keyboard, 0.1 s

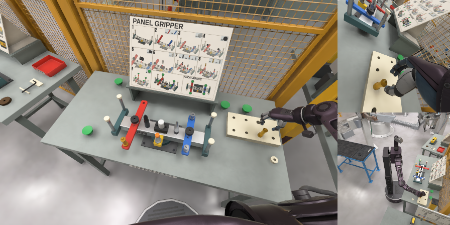R 431 588 342, 0 100 0, -72 0 69, 34, tips 13 16 104, 20 63 105, 6 63 106, -8 34 55, -18 33 50. Base. Head -8 55. Camera 690, 0 82 57, 100 0 0

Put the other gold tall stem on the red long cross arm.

> f7 x2 thumb 0 2 0 index 0 -2 0 middle 0 -3 0
